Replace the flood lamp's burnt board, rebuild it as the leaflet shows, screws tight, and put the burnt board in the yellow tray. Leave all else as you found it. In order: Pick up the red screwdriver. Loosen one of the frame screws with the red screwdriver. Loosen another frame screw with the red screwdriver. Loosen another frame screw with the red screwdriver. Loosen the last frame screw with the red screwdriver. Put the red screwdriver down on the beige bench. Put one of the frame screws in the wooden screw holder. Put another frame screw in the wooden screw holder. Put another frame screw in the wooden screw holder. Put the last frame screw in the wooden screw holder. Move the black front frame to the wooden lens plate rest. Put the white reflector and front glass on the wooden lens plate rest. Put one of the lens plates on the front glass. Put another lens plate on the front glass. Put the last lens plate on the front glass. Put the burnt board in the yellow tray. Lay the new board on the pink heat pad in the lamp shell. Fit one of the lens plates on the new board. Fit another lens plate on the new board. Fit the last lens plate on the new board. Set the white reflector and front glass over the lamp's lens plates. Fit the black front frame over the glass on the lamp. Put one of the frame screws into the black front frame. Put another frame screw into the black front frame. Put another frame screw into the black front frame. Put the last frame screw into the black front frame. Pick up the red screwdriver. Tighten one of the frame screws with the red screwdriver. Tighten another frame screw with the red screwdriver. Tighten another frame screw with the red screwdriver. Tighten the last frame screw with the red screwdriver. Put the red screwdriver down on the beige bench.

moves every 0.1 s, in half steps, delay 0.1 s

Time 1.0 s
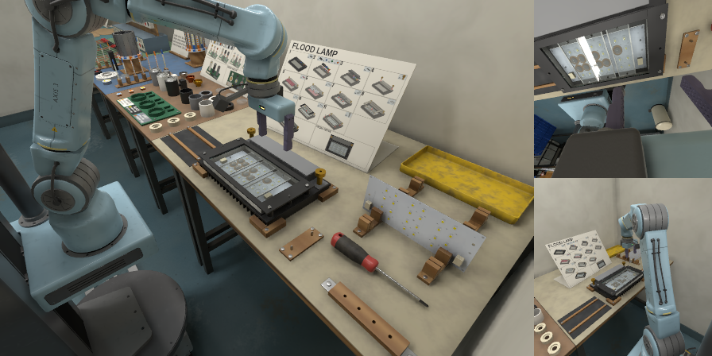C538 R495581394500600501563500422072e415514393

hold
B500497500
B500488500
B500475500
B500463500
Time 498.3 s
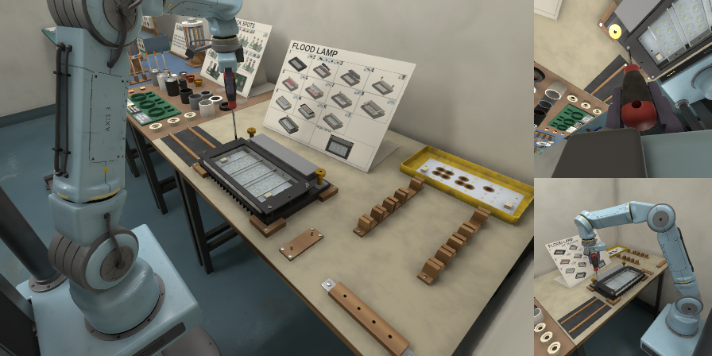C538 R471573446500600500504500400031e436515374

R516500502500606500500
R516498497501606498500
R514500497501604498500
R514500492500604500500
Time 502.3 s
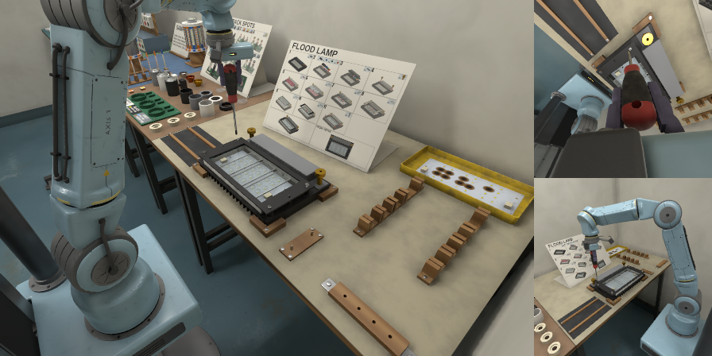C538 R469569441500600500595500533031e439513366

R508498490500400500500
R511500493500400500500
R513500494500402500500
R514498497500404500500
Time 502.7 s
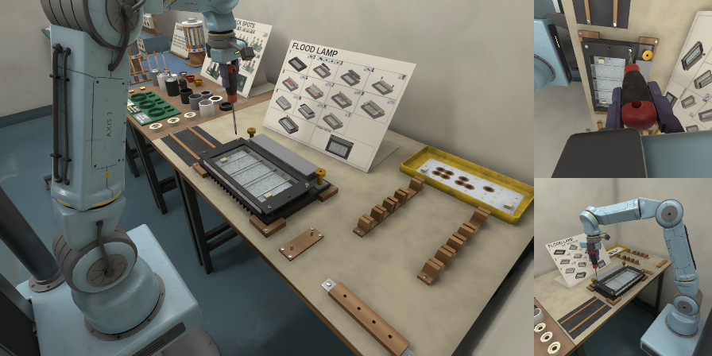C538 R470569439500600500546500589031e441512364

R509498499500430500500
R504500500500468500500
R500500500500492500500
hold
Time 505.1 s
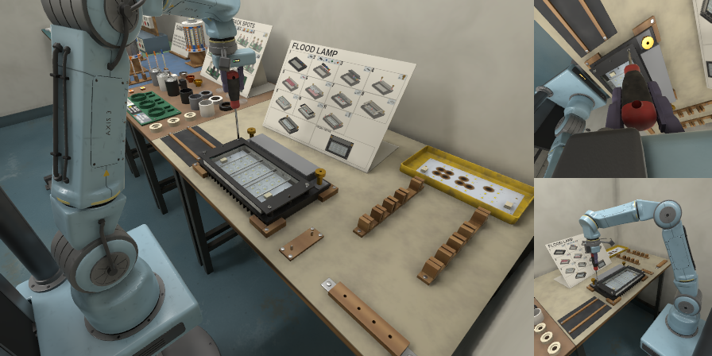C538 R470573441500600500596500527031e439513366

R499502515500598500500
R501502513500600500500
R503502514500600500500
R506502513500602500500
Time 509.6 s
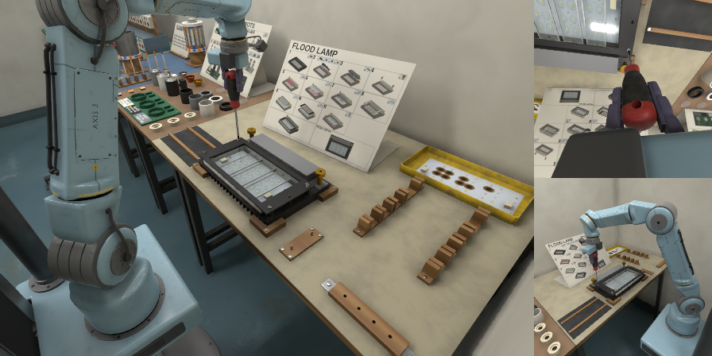C538 R477573441500600500415500552031e430514376

R503496510500418500500
R501500513500402500500
R499500515500398500500
R497500514499398502500
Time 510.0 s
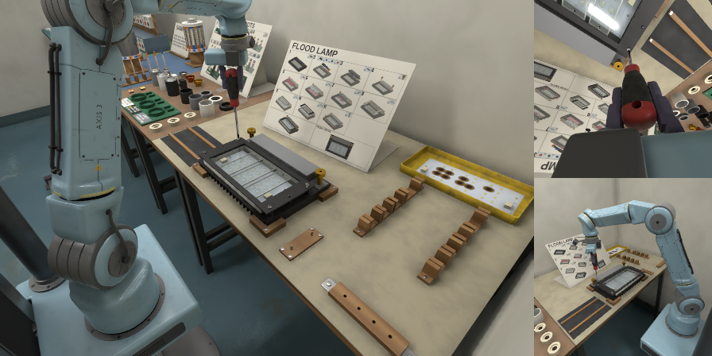C538 R477572443500600500400500502031e432515376

R493500512499396502500
R490500509500394500500
R488500509500394500500
R487498506498396499500
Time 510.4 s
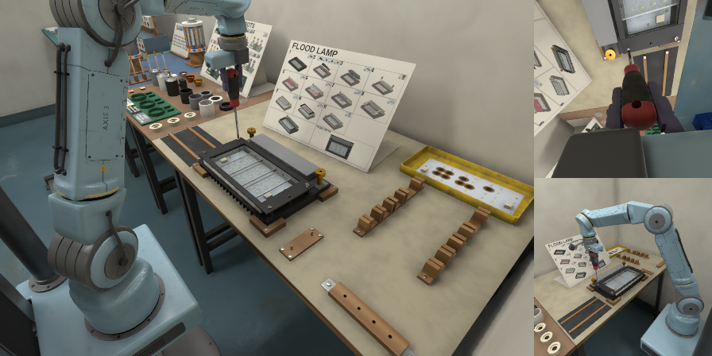C538 R476572446500600500428500430031e435515376

R488498504498396499500
R487500501500396500500
R486500497499394502500
R485500494499396502500
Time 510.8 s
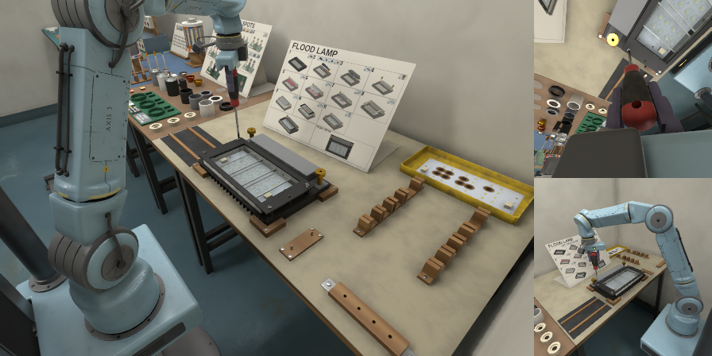C538 R473572447500600500500500400031e436515374

R488500493500394500500
R491500490500394500500
R493500489500398500500
R496500488500400500500
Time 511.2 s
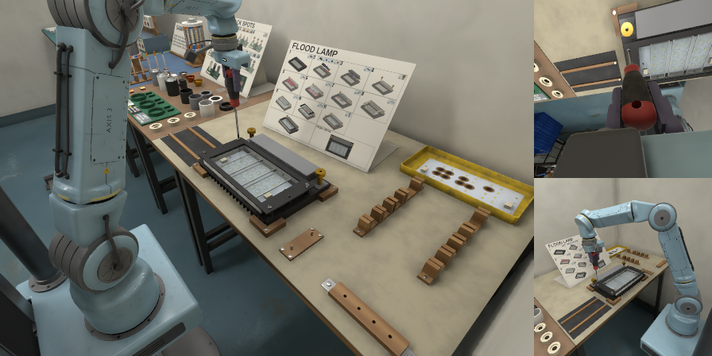C538 R471572445500600500572500431031e437514371

R496498488500400500500
R499498487500398500500
R501500485500400500500
R505500487500402500500
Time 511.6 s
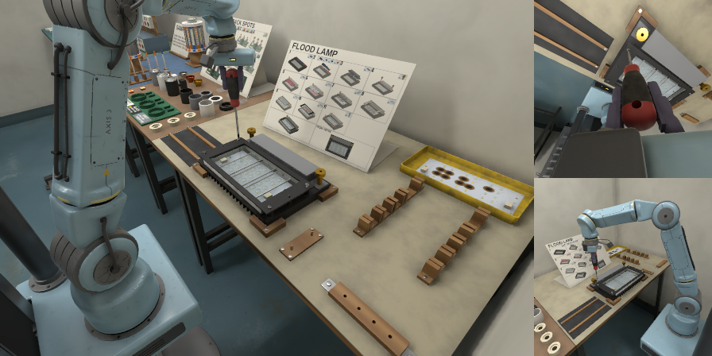C538 R470572442500600500600500501031e438513368

R506498489500404500500
R510502491500402500500
R512508491500400500500
R508510495500426500500
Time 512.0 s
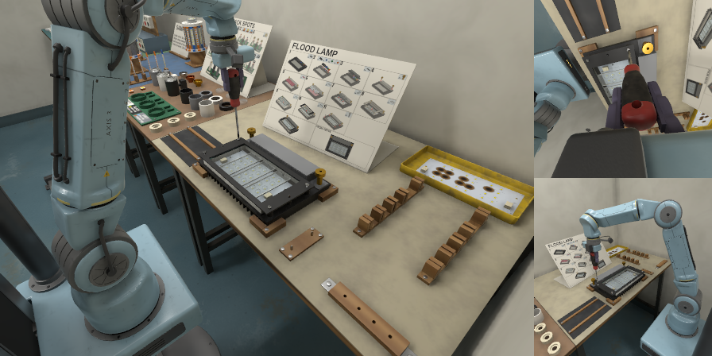C538 R471572440500600500573500569031e440513365

R500506500500500500500
R492504504500568500500
R490504509500594500500
R492504510500596500500
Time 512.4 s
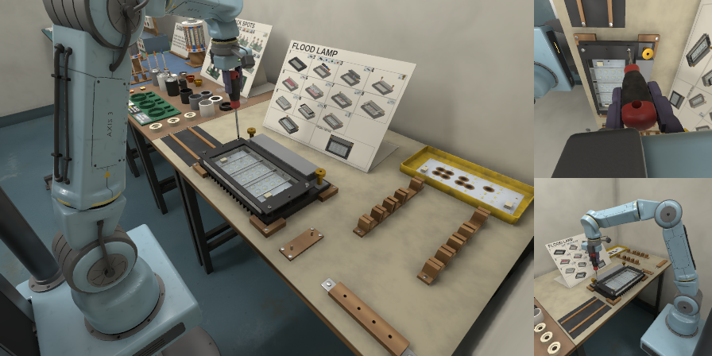C538 R471573439500600500568500573031e440513365

R495502509500568500500
R499502504500528500500
hold
hold
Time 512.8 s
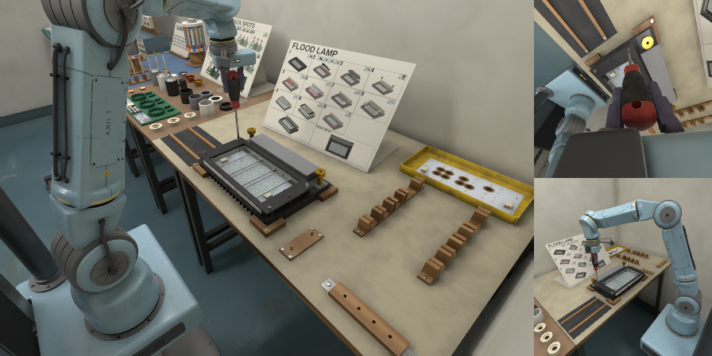C538 R470573441500600500594500535031e439513367

R499502504500526500500
R497502508500552500500
R497504508500560500500
R499502508500556500500
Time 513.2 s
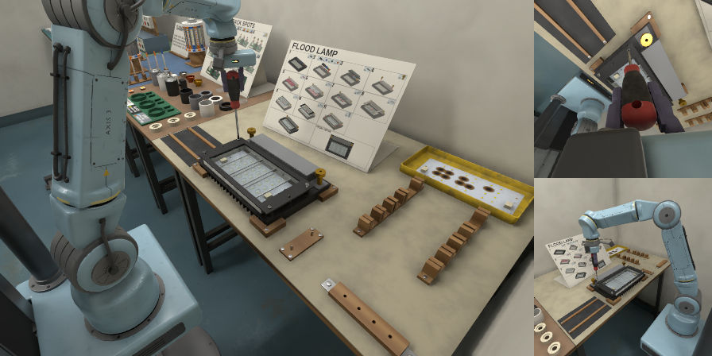C538 R470573442500600500599500516031e439513367

R500502506500536500500
hold
hold
R500502504500526500500
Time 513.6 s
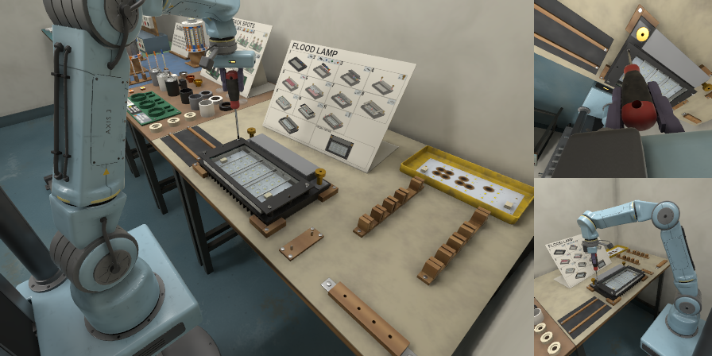C538 R470573443500600500599500490031e438513369

R500502506500552500500
R501502509500560500500
R502502507500556500500
R502502505500534500500
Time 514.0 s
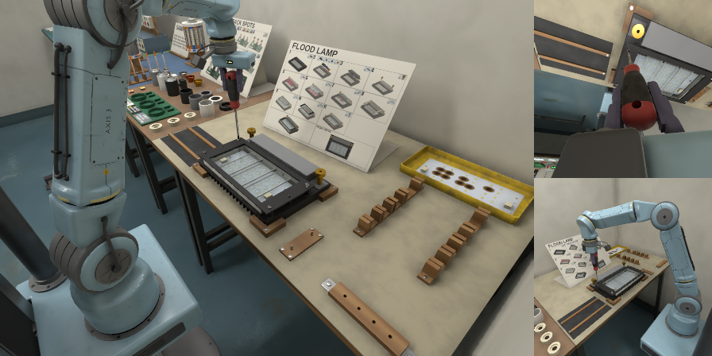C538 R470573444500600500592500460031e438514370

hold
hold
hold
R502502505500536500500
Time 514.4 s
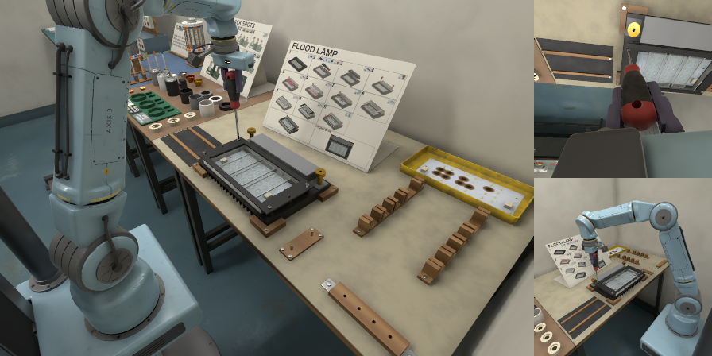C538 R470573444500600500585500447031e438514371

R505502508500570500500
R507502509501580498500
R508502507501576498500
R505502504500548500500
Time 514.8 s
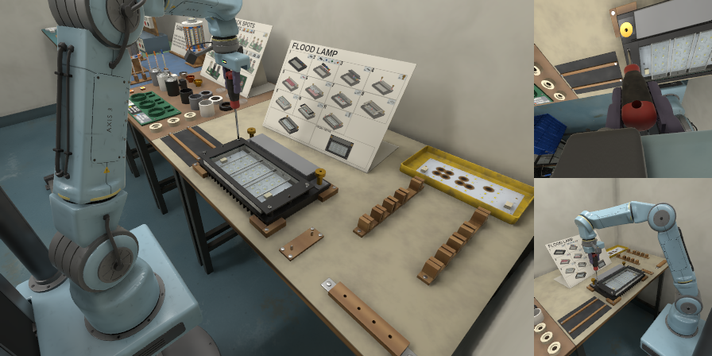C538 R471573446500600500556500417031e437514373

R502502501502516501500
hold
hold
R506502502500536500500
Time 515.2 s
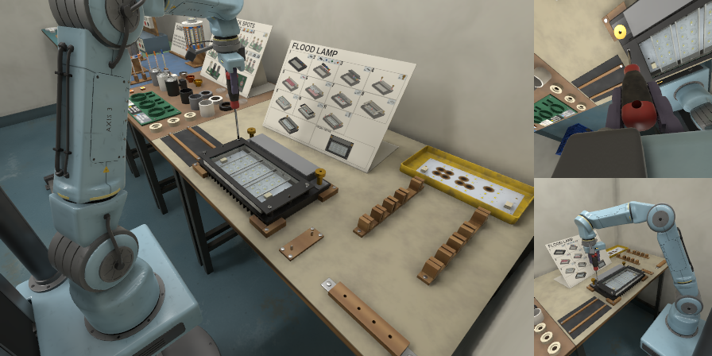C538 R472573446500600500537500407031e437515373

R509502503500570500500
R511502504500582500500
R510502502500578500500
R506502500500548500500
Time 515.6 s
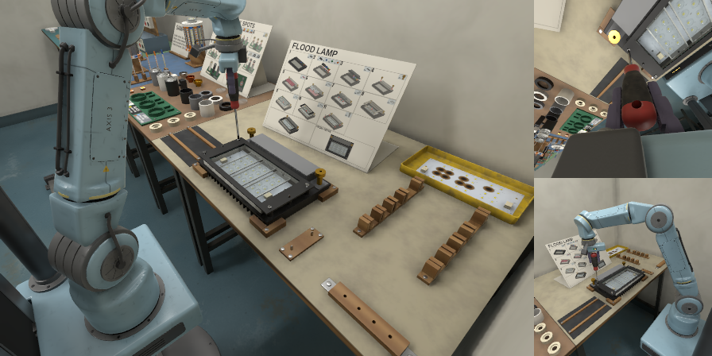C538 R473573447500600500496500400031e436515375

hold
hold
hold
R504502500501534498500
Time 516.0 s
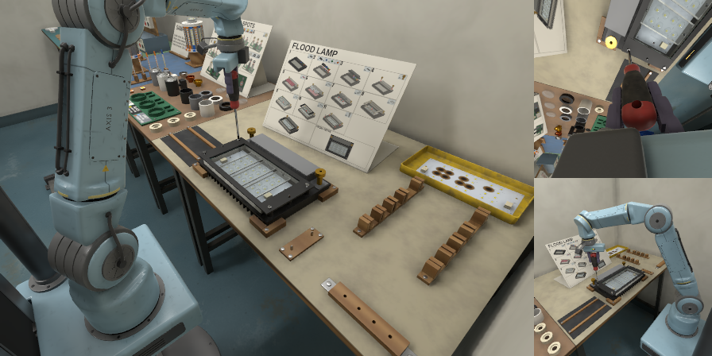C538 R474573447500600500475500403031e436515376

R510502497501570498500
R510502495500582500500
R510502495500578500500
R506502496500548500500
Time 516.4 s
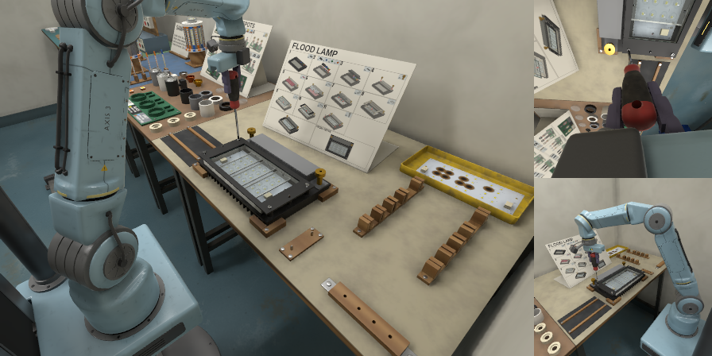C538 R476573446500600500439500421031e435516376

R503502499501518498500
hold
R500502500
R500502500500506500500
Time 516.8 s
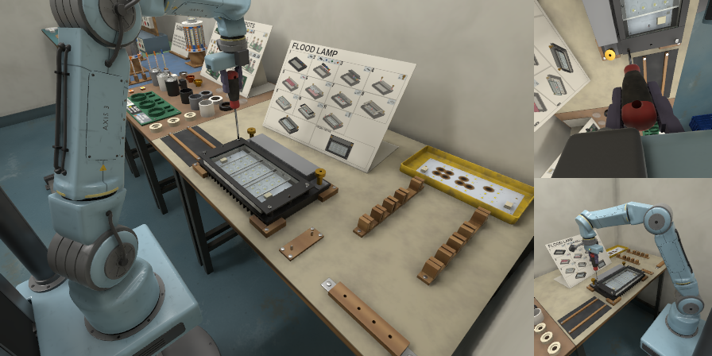C538 R476573446500600500423500436031e435516377

R503502497500526500500
R504502495500548500500
R505502493500558500500
R505502493500556500500
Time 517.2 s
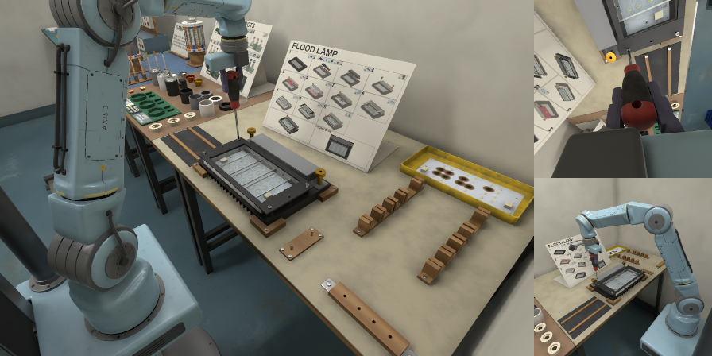C538 R477573445500600500413500451031e434516377

R502502494500536500500
R501502498
hold
hold
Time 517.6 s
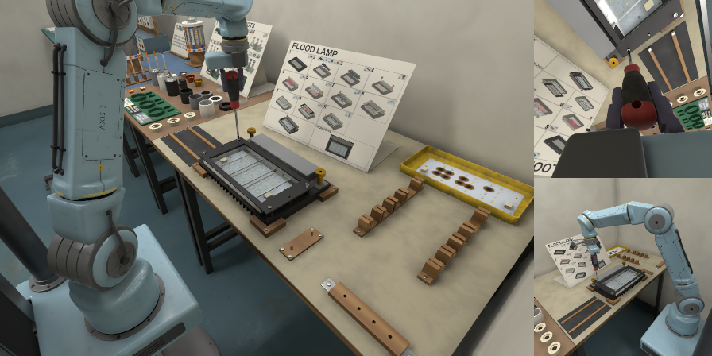C538 R477573444500600500403500475031e433515376

R500502500500498500500
R499500502500492500500
R499492502500490500500
R498480499500488500500
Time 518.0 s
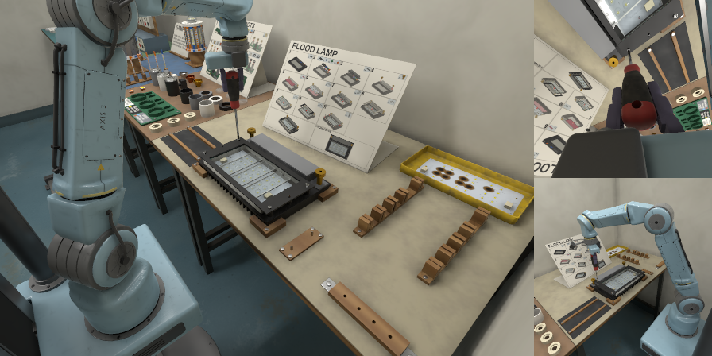C538 R477573444499600500404499473031e433515377

R495470496500472500500
R490470492500450500500
R486476486500424500500
R483482483500406500500
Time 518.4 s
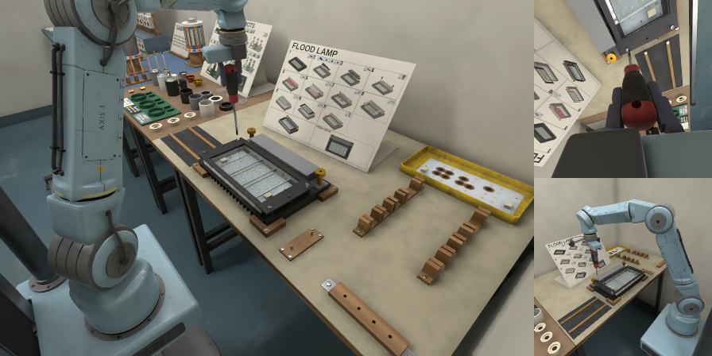C538 R476568443500600500412500452031e433515375

R479488482500400500500
R479492482500398500500
R481492482498398499500
R481494482498398499500
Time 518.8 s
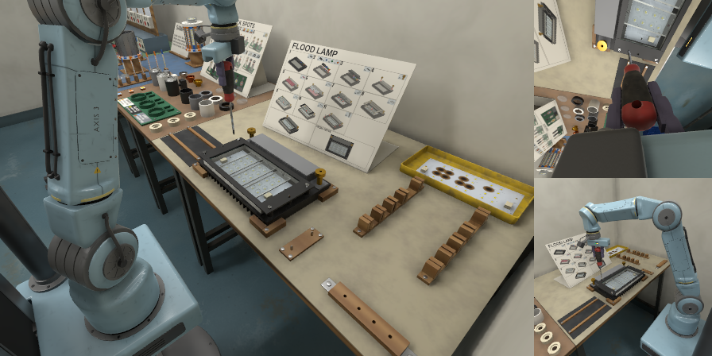C538 R472565439500600501468501405031e432512368

R481494482499398502500
R479494482499398502500
R480496484500400500500
R478496484500400500500
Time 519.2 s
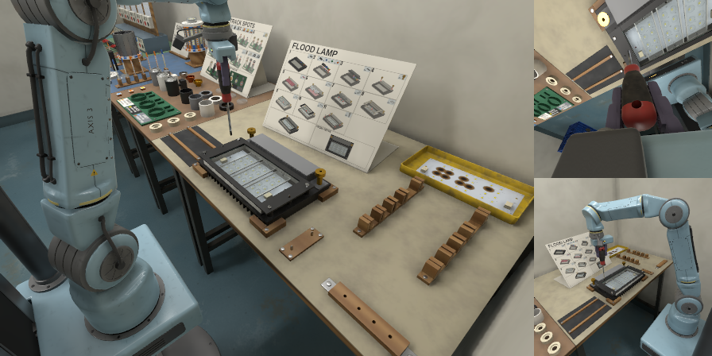C538 R468564435499600500544500410031e431510363

R481498482500400500500
R481498482500398500500
R481498482500398500500
R479500482500398500500
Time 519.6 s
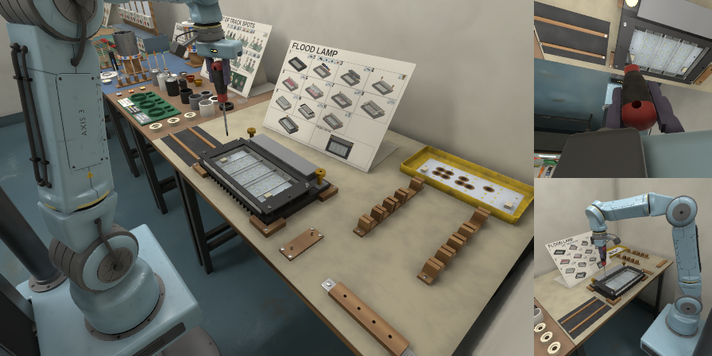C538 R463563432500600500594500466031e429509358

R479500482500398500500
R479500482500398500500
R481500482500398500500
R481502482500398500500
